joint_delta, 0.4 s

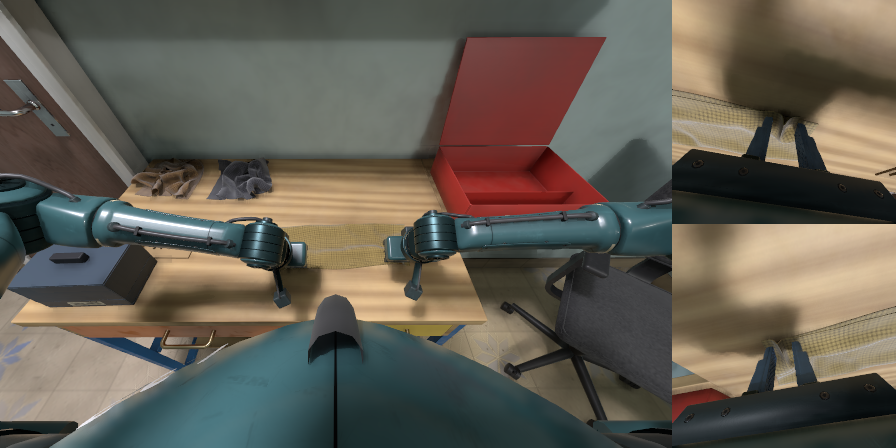R joints 78 45 -107 121 43 -71 88, 428 -156 801, 42 1 -91, -1 100 0, 24. L joints 78 37 -108 121 42 -76 97, 415 115 800, 43 1 -90, -1 100 0, 32. Torso joints 362. Base. Head 0 49. Camera 107 0 1288, 66 0 -75, 0 -100 0

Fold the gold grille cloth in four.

R519514513519525487488500 L517511513516523489489500 B500500500
